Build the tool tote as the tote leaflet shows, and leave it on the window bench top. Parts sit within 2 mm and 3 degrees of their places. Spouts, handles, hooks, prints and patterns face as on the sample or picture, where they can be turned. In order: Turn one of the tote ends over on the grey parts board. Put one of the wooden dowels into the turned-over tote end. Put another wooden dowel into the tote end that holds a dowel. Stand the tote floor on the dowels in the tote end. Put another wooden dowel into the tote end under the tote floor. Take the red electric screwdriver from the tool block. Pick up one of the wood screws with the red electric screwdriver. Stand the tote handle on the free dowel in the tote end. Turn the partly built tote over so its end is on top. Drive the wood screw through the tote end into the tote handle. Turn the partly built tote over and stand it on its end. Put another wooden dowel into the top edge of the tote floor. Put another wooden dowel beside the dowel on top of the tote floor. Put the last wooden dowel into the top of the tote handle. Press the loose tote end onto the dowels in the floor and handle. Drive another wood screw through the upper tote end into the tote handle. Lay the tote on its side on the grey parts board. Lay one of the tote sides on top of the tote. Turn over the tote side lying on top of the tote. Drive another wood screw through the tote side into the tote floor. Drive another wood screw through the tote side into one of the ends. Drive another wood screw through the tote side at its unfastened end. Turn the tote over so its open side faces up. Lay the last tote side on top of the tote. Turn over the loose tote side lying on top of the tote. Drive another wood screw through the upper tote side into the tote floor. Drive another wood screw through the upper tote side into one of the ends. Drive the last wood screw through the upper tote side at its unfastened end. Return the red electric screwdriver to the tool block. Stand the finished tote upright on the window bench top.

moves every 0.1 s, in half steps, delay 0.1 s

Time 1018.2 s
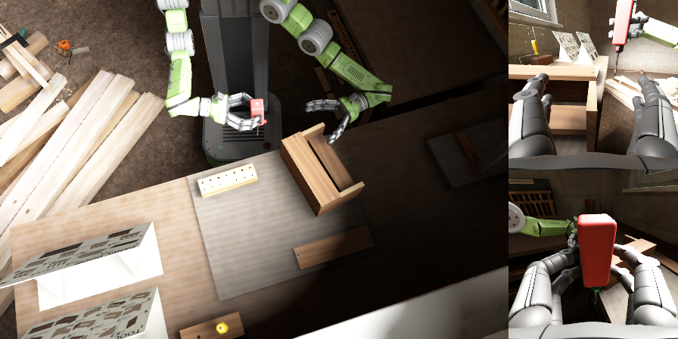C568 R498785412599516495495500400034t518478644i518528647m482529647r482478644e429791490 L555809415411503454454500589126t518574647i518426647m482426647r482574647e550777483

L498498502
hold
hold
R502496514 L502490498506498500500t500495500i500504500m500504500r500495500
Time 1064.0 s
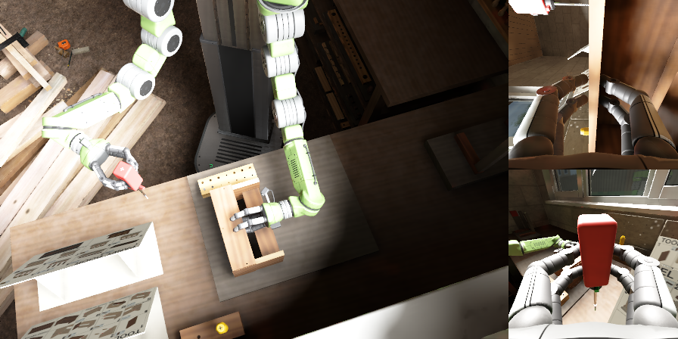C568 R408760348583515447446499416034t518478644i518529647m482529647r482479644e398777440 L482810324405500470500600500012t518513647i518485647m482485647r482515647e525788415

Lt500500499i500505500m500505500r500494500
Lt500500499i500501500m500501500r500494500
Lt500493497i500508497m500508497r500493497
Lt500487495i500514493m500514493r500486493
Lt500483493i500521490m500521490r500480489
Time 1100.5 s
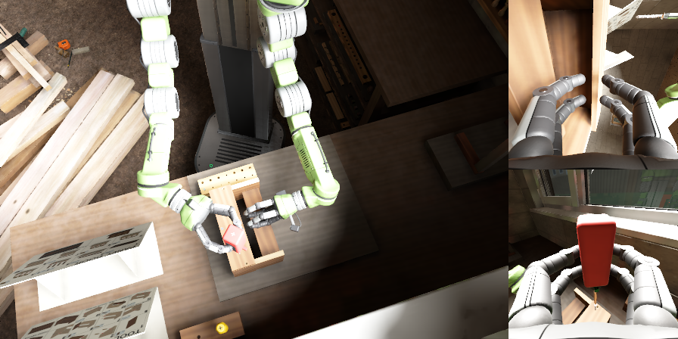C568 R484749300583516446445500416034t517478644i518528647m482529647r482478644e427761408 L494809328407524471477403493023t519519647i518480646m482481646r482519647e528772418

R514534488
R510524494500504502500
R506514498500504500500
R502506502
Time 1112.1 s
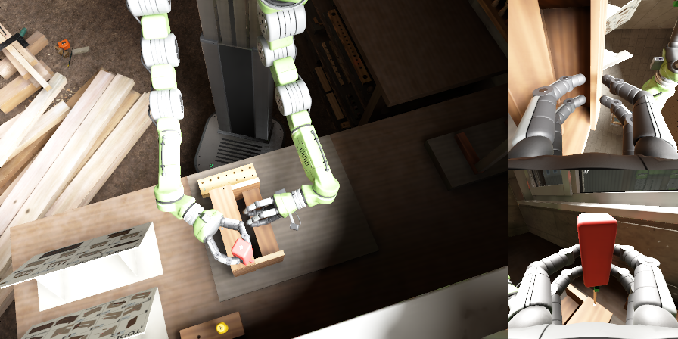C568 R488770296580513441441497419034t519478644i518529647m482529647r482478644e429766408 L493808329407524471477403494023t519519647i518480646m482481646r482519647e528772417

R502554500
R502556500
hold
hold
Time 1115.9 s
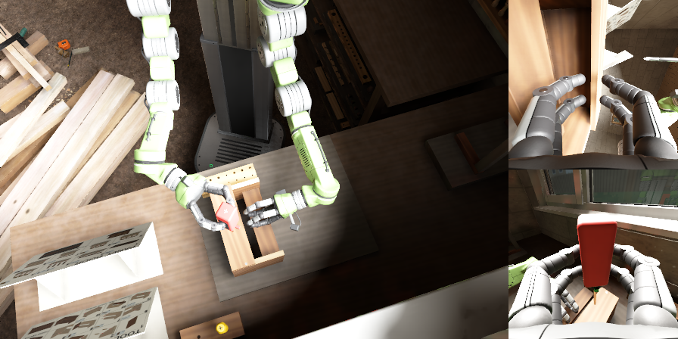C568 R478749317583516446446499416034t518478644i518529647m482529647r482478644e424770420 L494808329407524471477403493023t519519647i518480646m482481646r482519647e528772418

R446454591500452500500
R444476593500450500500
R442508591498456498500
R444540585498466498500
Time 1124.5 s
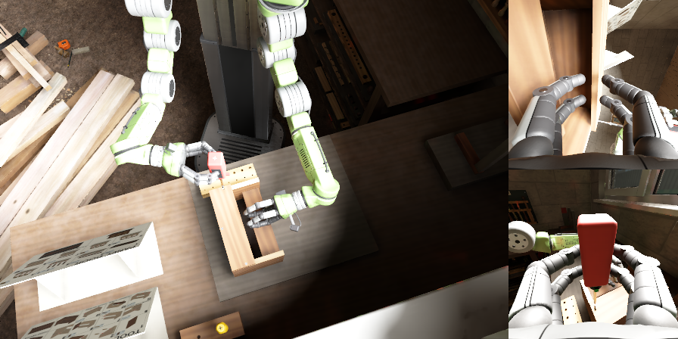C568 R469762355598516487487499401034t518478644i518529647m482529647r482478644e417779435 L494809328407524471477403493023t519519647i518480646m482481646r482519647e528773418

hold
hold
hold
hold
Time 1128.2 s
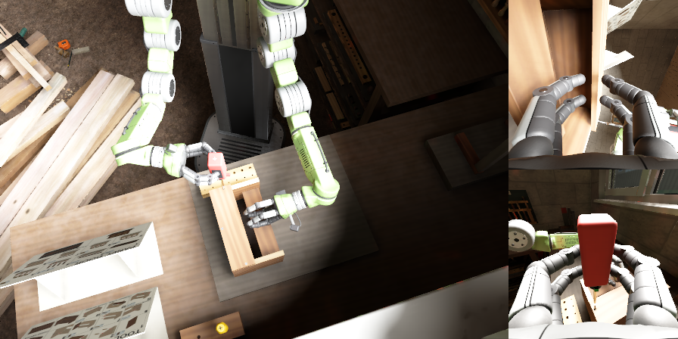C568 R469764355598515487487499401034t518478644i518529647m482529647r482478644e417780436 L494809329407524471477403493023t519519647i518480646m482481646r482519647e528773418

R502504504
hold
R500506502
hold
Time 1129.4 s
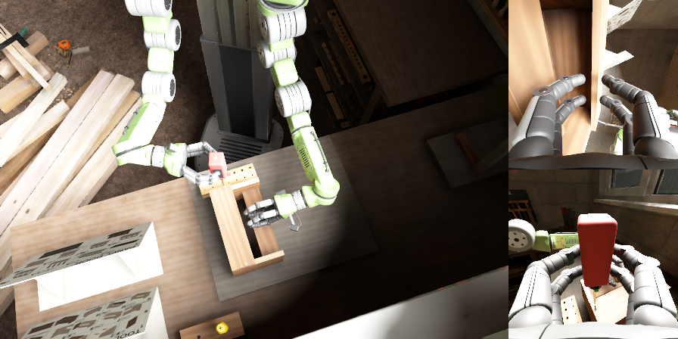C568 R470764356598515487487498401034t518478644i518529647m482529647r482478644e417780436 L494809329407524471477403493023t519519647i518480646m482481646r482519647e528773417

R498500500
R498498500i499445465m499445466r499548467
R498498500500500500500i499445465m499445466r499548467
R498500500i499445465m499445466r499548467
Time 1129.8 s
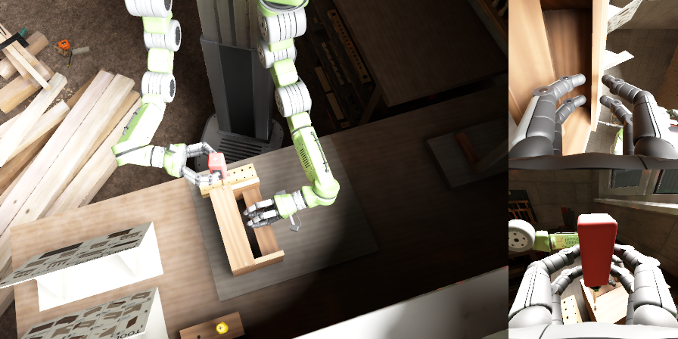C568 R470764355598515487487499401034t518478644i518529647m482529647r482478644e417779435 L494809328407524471477403493023t519519647i518480646m482481646r482519647e528773418

R498502502i499445465m499445466r499548467
R498504502i499445465m499445466r499548467
R498506502i499445465m499445466r499548467
Ri499445465m499445466r499548467
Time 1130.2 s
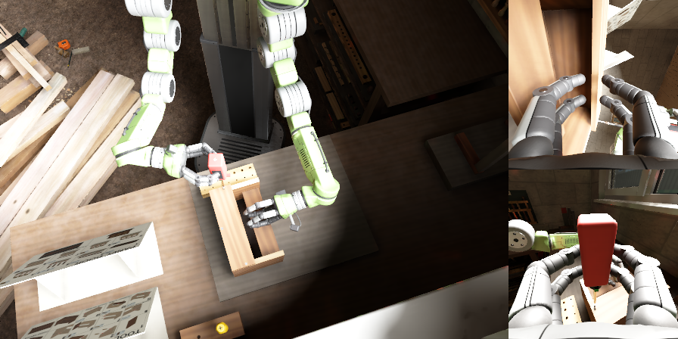C568 R469764355598515487488499401034t518478644i518529647m482529647r482478644e417779435 L494809329407524471477403493023t519519647i518480646m482481646r482519647e528773418

Ri499445465m499445466r499548467
Ri499445465m499445466r499548467
Ri499445465m499445466r499548467
Ri499445465m499445466r499548467
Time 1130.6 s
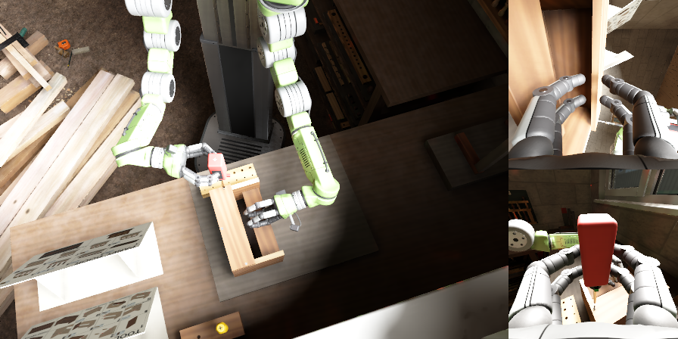C568 R469764355598515487488498401034t518478644i518529647m482529647r482478644e417779435 L494809329407524471477403493023t519519647i518480646m482481646r482519647e528773417

Ri499445465m499445466r499548467
Ri499445465m499445466r499548467
Ri499445465m499445466r499548466
Ri499445465m499445466r499548466
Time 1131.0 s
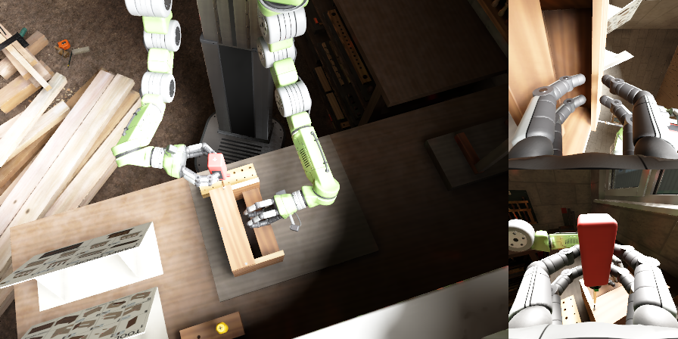C568 R469764355598515488488498401034t518478644i518529647m482529647r482478644e417779435 L494809329407524471477403493023t519519647i518480646m482481646r482519647e528773418

R498504504i499445465m499445466r499548466
R498502506i499445465m499445466r499548467
R498500506i499445465m499445466r499548466
R498498506i499445465m499445466r499548466
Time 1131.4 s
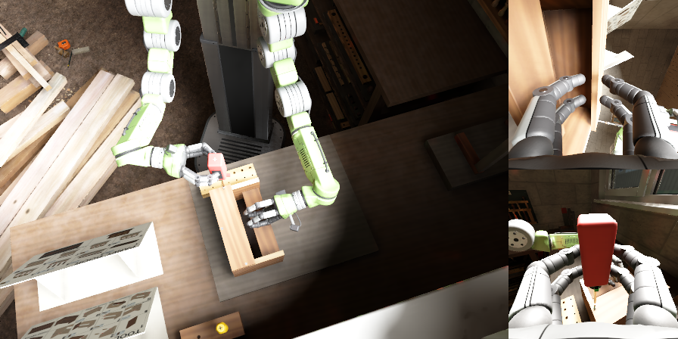C568 R469764355598515487488498401034t518478644i518529647m482529647r482478644e417779435 L494809329407524471477403493023t519519647i518480646m482481646r482519647e528773418

R498498508i499445465m499445466r499548466
R498500506i499445465m499445466r499548466
R498504504i499445465m499445466r499548466
Ri499445465m499445466r499548466
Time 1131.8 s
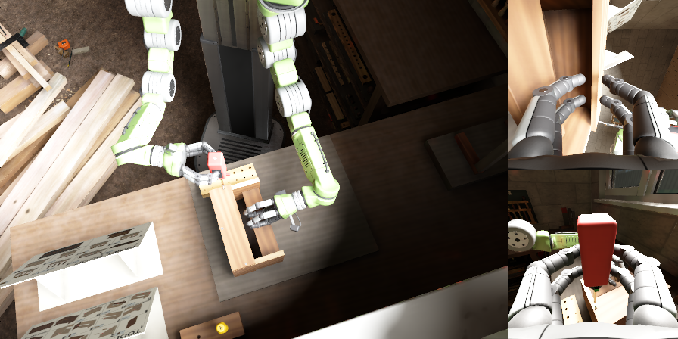C568 R469764356598515487487499401034t518478644i518529647m482529647r482478644e417780436 L494809328407524471477403493023t519519647i518480646m482481646r482519647e528773418

R498506502i499445465m499445466r499548466
Ri499445465m499445466r499548466
Ri499445465m499445466r499548466
Ri499445465m499446466r499548466
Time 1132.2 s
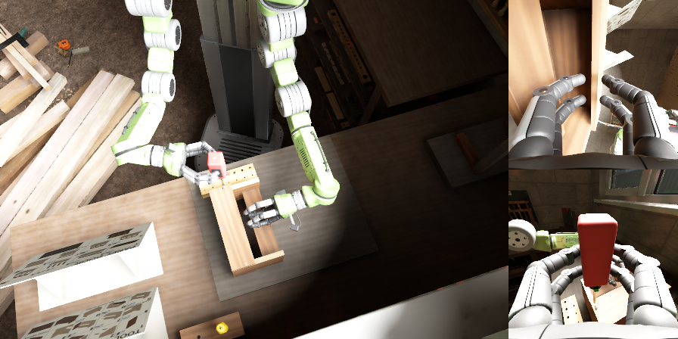C568 R469764356598515488488499401034t519478644i518529647m482529647r482478644e417780436 L494809329407524471477403493023t519519647i518480646m482481646r482519647e528773418

Ri499445465m499445466r499548466
Ri499445466m499446467r499548467
Ri499445465m499446466r499548466
Ri499445465m499445466r499548466
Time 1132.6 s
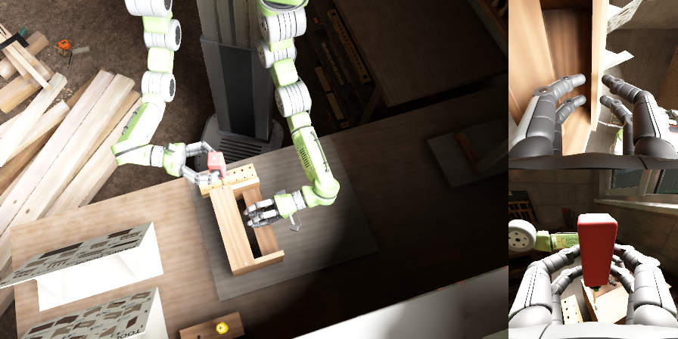C568 R469764356598515488488499401034t519478644i518529647m482529647r482478644e417780436 L493809329407524471477403493023t519519647i518480646m482481646r482519647e528773417

R500508500i499445465m499445466r499548466
R498512498i499445465m499446466r499548466
R498514498i499445465m499446466r499548466
R498516498i499445466m499446467r499548467
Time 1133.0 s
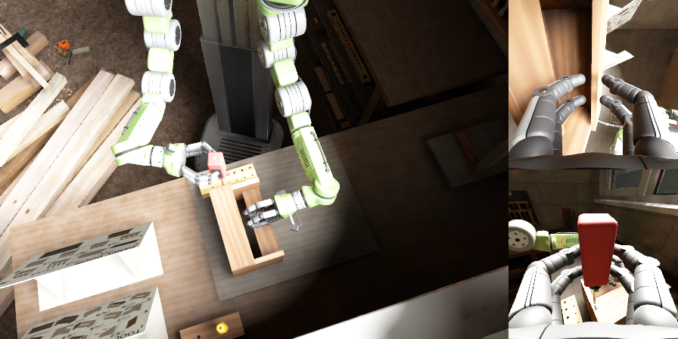C568 R469764356598515488488499401034t519478644i518529647m482529647r482478644e417780436 L494809329407524471477403493023t519519647i518480646m482481646r482519647e528773417

R498520500i499445465m499445466r499548466
R498522500i499445465m499445466r499548466
R500524500t500536481i500445464m500445465r500547470
hold
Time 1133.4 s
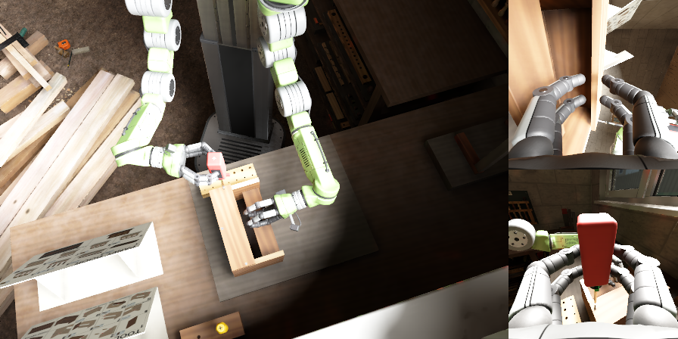C568 R469764355598514488488497401034t519478644i518529647m482529647r482478644e417780435 L494809329407524471477403493023t519519647i518480646m482481646r482519647e528773417

R500526502
hold
hold
hold
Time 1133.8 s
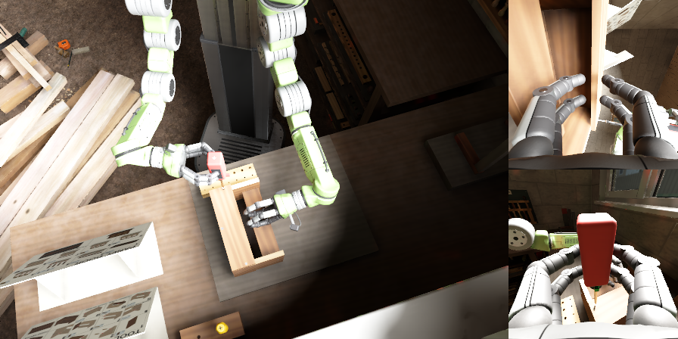C568 R469764355598514487488496401034t519478644i518528647m482529647r482478644e417780435 L493809329407524471477403493023t519519647i518480646m482481646r482519647e528773417

hold
hold
hold
hold
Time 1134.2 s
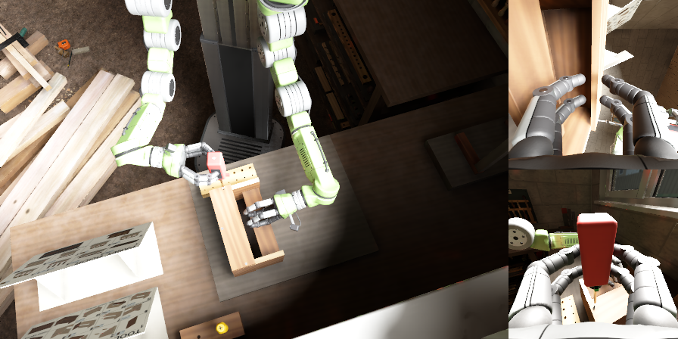C568 R469764355598514487488496401034t519478644i518528647m482529647r482478644e417780435 L493809329407524471477403493023t519519647i518480646m482481646r482519647e528773417

hold
hold
hold
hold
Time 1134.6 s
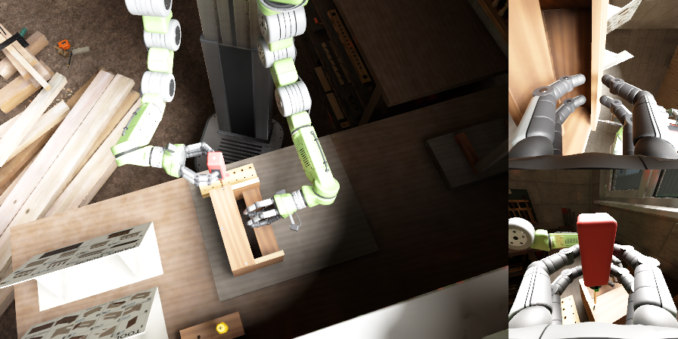C568 R469764355598514487488496401034t519478644i518528647m482529647r482478644e417780435 L493809329407524471477403493023t519519647i518480646m482481646r482519647e528773417

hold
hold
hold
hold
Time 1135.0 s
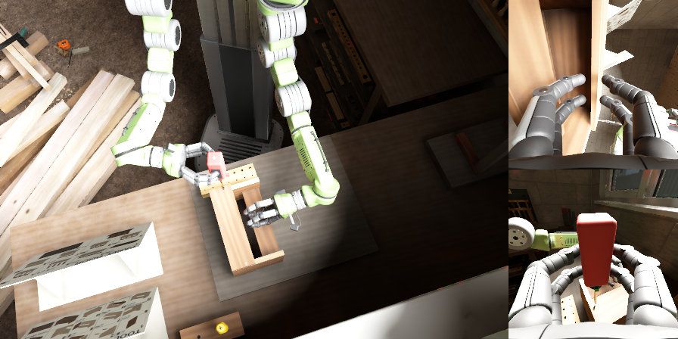C568 R469764355598514487488496401034t519478644i518528647m482529647r482478644e417780435 L493809329407524471477403493023t519519647i518480646m482481646r482519647e528773417

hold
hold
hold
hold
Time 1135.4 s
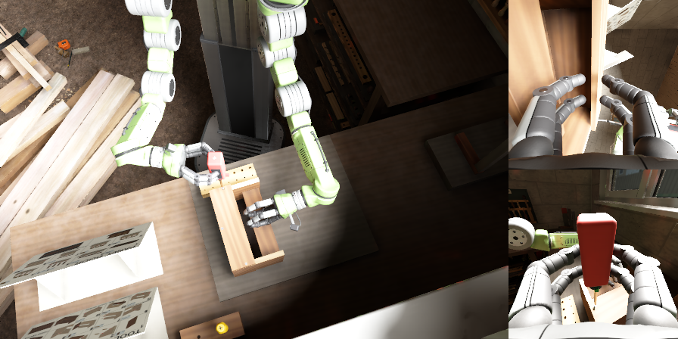C568 R469764355598514487488496401034t519478644i518528647m482529647r482478644e417780435 L493809329407524471477403493023t519519647i518480646m482481646r482519647e528773417

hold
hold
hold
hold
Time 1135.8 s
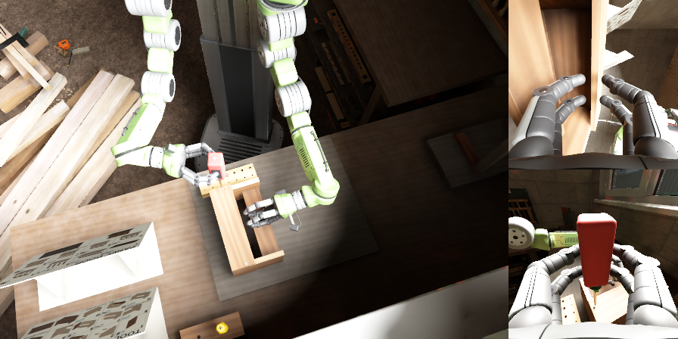C568 R469765355598515487488497401034t519478645i518528647m482528647r482478644e417780435 L493809329407524471477403493023t519519647i518480646m482481646r482519647e528773417

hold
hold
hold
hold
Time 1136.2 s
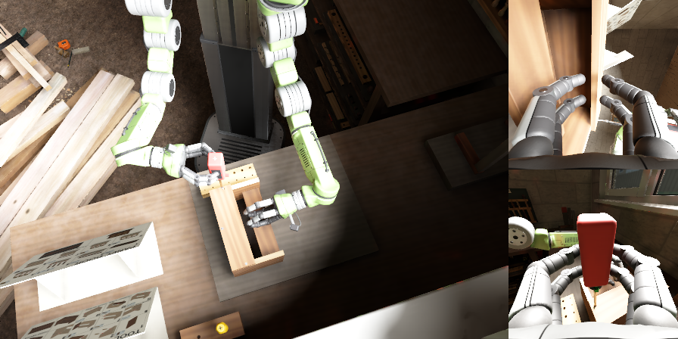C568 R469765355598515487488497401034t519478645i518528647m482529647r482478644e417780435 L493809329407524471477403493023t519519647i518480646m482481646r482519647e528773417

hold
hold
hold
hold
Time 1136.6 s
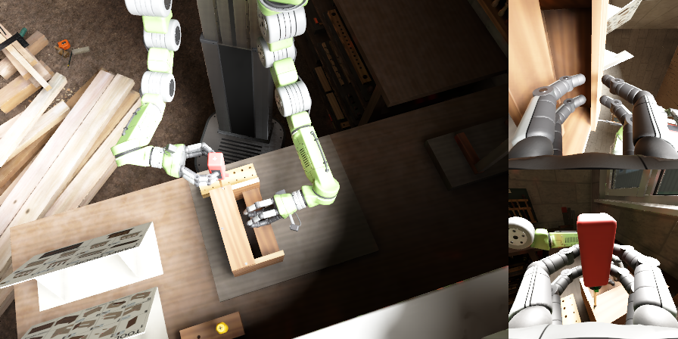C568 R469765355598515487488497401034t519478645i518528647m482528647r482478644e417780435 L493809329407524471477403493023t519519647i518480646m482481646r482519647e528773417

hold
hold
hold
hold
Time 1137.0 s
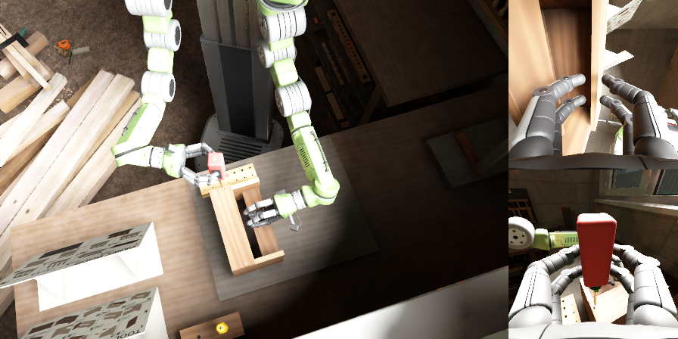C568 R469765355598515487488497401034t519478645i518528647m482528647r482478644e417780435 L493809329407524471477403493023t519519647i518480646m482481646r482519647e528773417

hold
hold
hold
R500516502
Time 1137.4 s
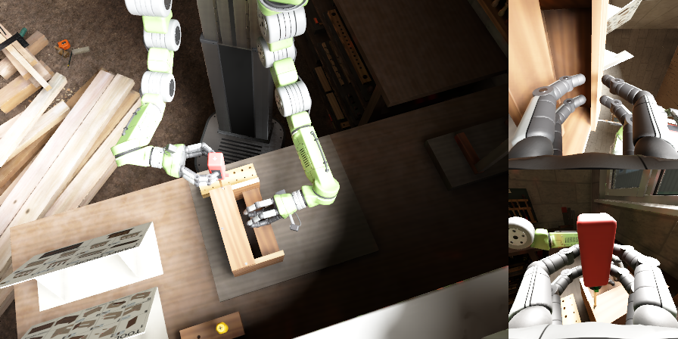C568 R469765355598515487488497401034t519478645i518528647m482529647r482478644e417780435 L493809329407524471477403493023t519519647i518480646m482481646r482519647e528773417

R500510502502500500500
R500504504
R500500504500500498500
hold
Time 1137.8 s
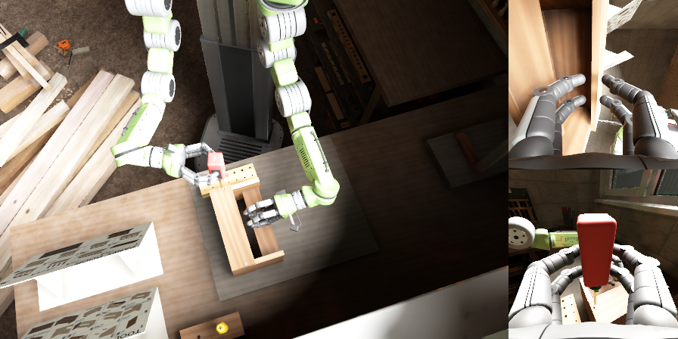C568 R469764356598515488488497401034t519478645i518528647m482528647r482478644e417780435 L493809329407524471477403493023t519519647i518480646m482481646r482519647e528773417

hold
hold
hold
hold
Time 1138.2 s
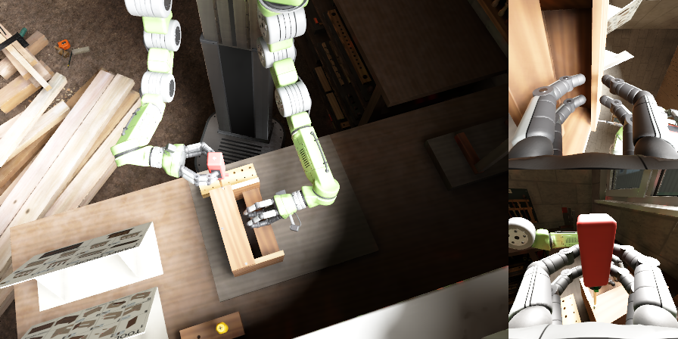C568 R469764356598514488488497401034t519478645i518528647m482528647r482478644e417780436 L493809328407524471477403493023t519519647i518480646m482481646r482519647e528773418

hold
hold
hold
hold
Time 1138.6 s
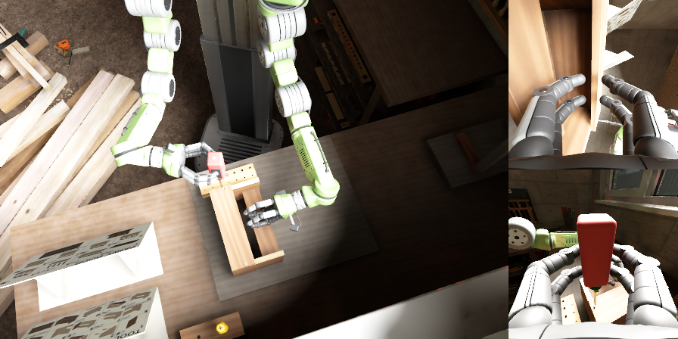C568 R469764356598514488488497401034t519478645i518528647m482528647r482478644e417780436 L493809329407524471477403493023t519519647i518480646m482481646r482519647e528773418

hold
hold
hold
hold
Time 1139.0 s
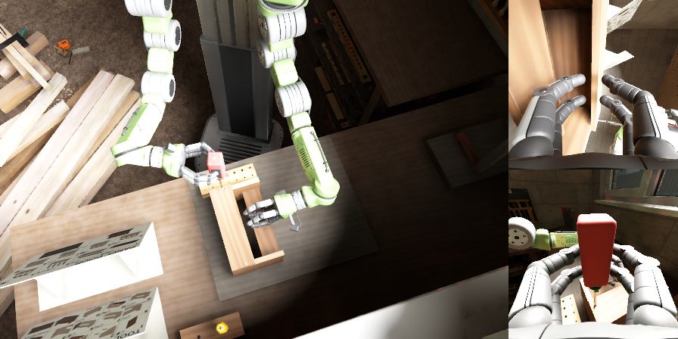C568 R469764356598514488488496401034t519478645i518528647m482528647r482478644e417780436 L493809329407524471477403493023t519519647i518480646m482481646r482519647e528773418

hold
hold
hold
hold
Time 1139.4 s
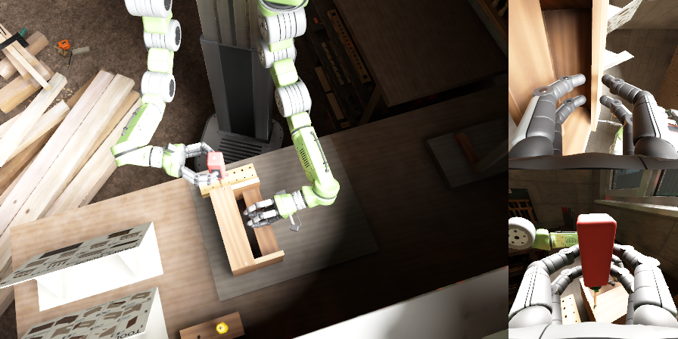C568 R469764356598514488488496401034t519478645i518528647m482528647r482478644e417780436 L493809329407524471477403493023t519519647i518480646m482481646r482519647e528773418

hold
hold
R502502502
R502504502
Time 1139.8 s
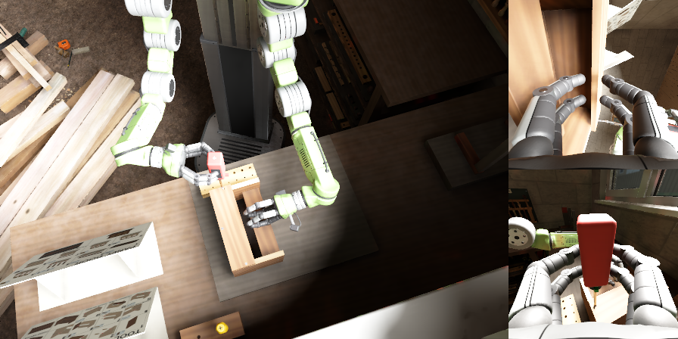C568 R469764356598514488488496401034t519478645i518528647m482528647r482478644e417780436 L493809329407524471477403493023t519519647i518480646m482481646r482519647e528773418

R502506502
R502508504
R504510504
hold
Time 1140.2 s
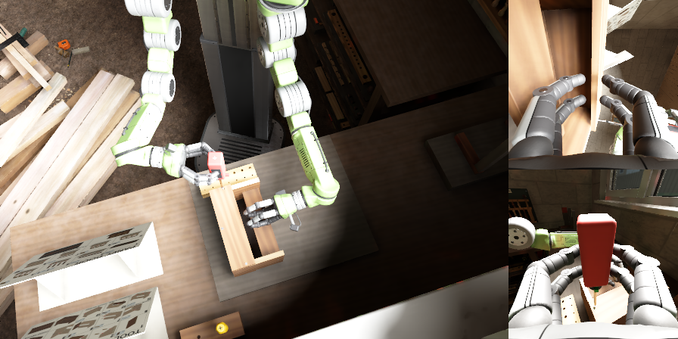C568 R469764356598514488488496401035t519478645i518528647m482528647r482478644e417780436 L493809329407524471477403493023t519519647i518480646m482481646r482519647e528773418

R502512502
R502512502
hold
R504514502
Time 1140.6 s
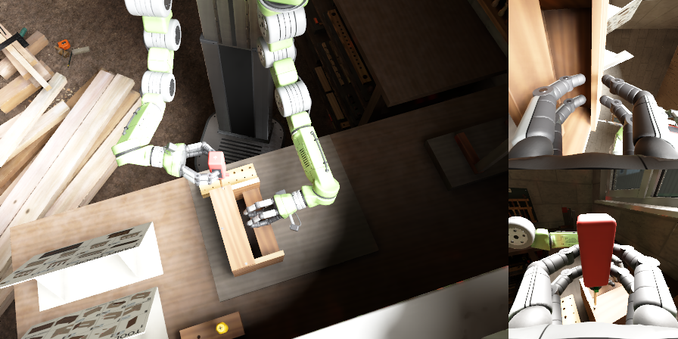C568 R469764356598514488488496401035t519478645i518528647m482528647r482478644e417780436 L493809329407524471477403493023t519519647i518480646m482481646r482519647e528773417

hold
hold
R502514500
hold
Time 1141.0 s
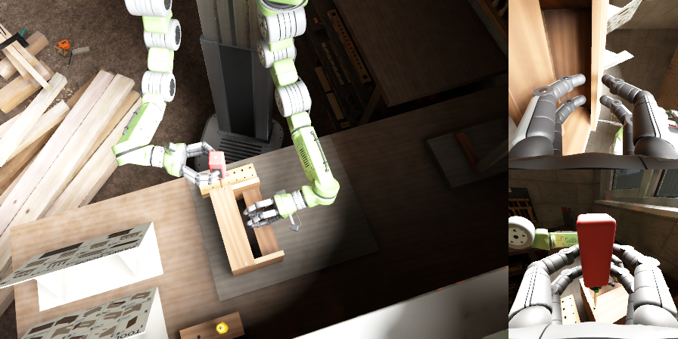C568 R469764356598514488488495401035t519478645i518528647m482528646r482478644e417780436 L493809329407524471477403493023t519519647i518480646m482481646r482519647e528773417

hold
R502514502
hold
hold
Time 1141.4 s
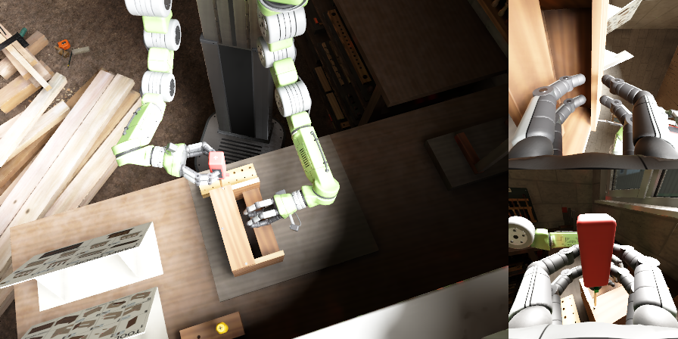C568 R469764356598514488488495401035t519478645i518528647m482528646r482478644e417780436 L493809329407524471477403493023t519519647i518480646m482481646r482519647e528773417

hold
hold
hold
hold
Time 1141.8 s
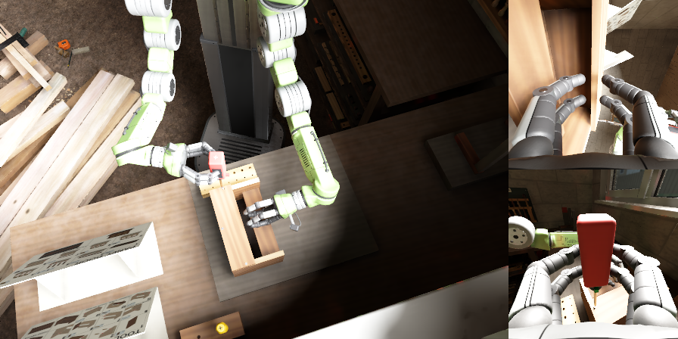C568 R469764356598514488488495401035t519478645i518528647m482528646r482478644e417780436 L493809329407524471477403493023t519519647i518480646m482481646r482519647e528773417

hold
hold
hold
hold
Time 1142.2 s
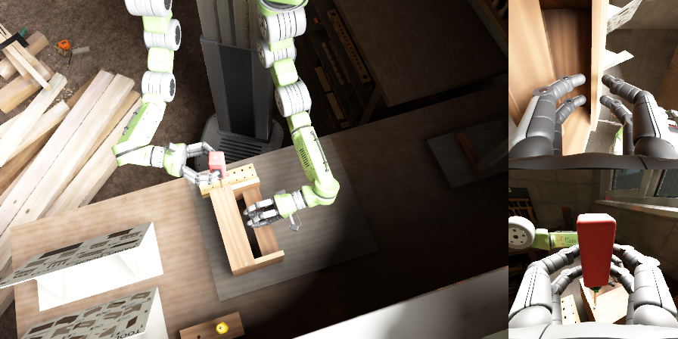C568 R469764356598514488488495401035t519478645i518528647m482528646r482478644e417780436 L493809329407524471477403493023t519519647i518480646m482481646r482519647e528773417

hold
hold
hold
R502512502
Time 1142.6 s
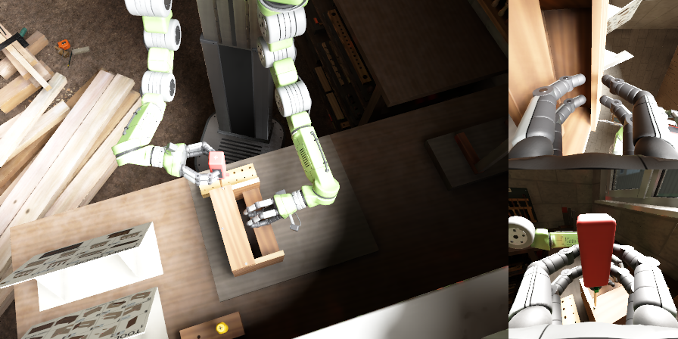C568 R469764356598514488488495401035t519478645i518528647m482528646r482478644e417780436 L493809329407524471477403493023t519519647i518480646m482481646r482519647e528773417

R502510502
R502506502
R502502502
R502500502
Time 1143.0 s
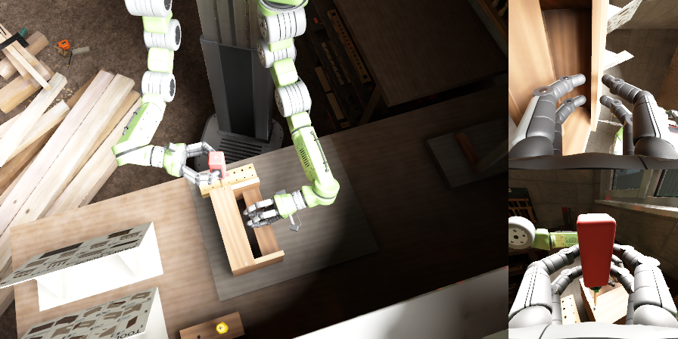C568 R469764356598515488488496401035t519478645i518528647m482528646r482478644e417780436 L493809329407524471477403493023t519519647i518480646m482481646r482519647e528773417

R502500504
R502498504
hold
hold
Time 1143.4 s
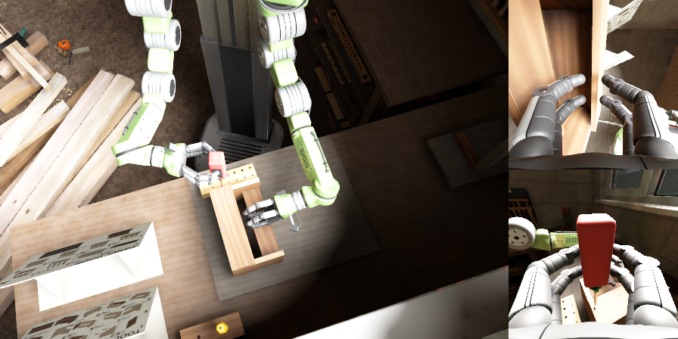C568 R469764356598515488488496401035t519478645i518528647m482528647r482478644e417780436 L493809328407524471477403493023t519519647i518480646m482481646r482519647e528773418

hold
hold
hold
hold
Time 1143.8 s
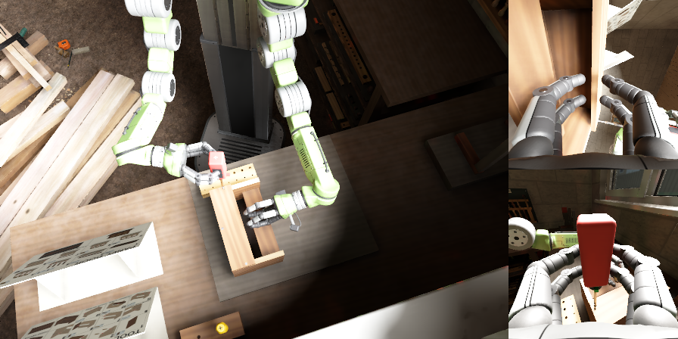C568 R469764356598515488488497401035t519478645i518528647m482528647r482478644e417780436 L493809328407524471477403493023t519519647i518480646m482481646r482519647e528773418

hold
hold
R500502504
R502502504
R502504504
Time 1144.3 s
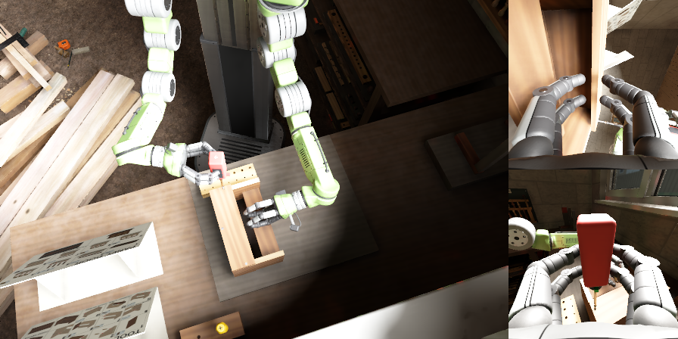C568 R469764356598514488488496401035t519478645i518528647m482528647r482478644e417780436 L493809328407524471477403493023t519519647i518480646m482481646r482519647e528773418

R500506502
R500508502
R500510502
hold
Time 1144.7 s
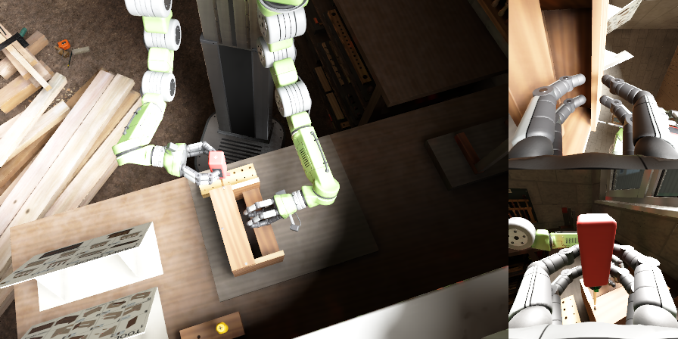C568 R470764356598514488488496401035t519478645i518528647m482528647r482478644e417780436 L493809329407524471477403493023t519519647i518480646m482481646r482519647e528773418

R500512502
hold
R500512500
R500514500
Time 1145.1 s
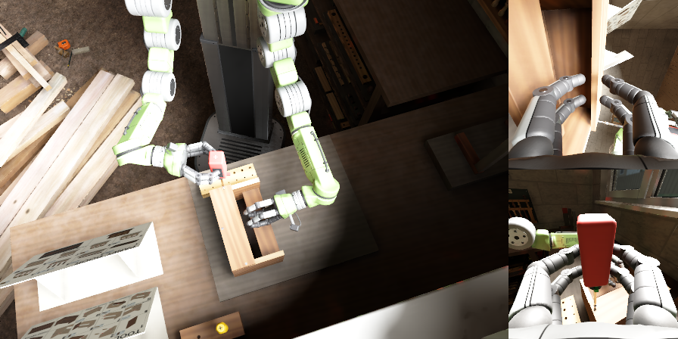C568 R470764356598514488488496401035t519478645i518528647m482528647r482478644e417780436 L493809329407524471477403493023t519519647i518480646m482481646r482519647e528773417

hold
hold
hold
hold
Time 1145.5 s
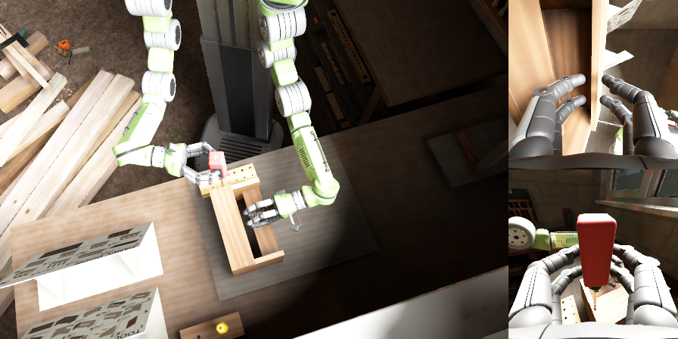C568 R469765356598514488488496401035t519478645i518528647m482528647r482478644e417780436 L493809329407524471477403493023t519519647i518480646m482481646r482519647e528773417

hold
hold
hold
hold
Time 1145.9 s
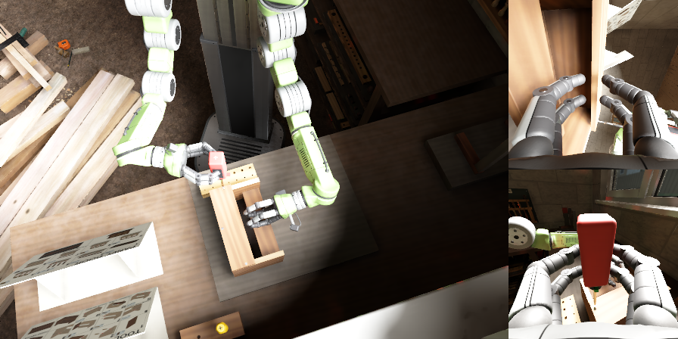C568 R469765356598514488488496401035t519478645i518528647m482528647r482478644e417780436 L493809329407524471477403493023t519519647i518480646m482481646r482519647e528773417

hold
hold
hold
hold
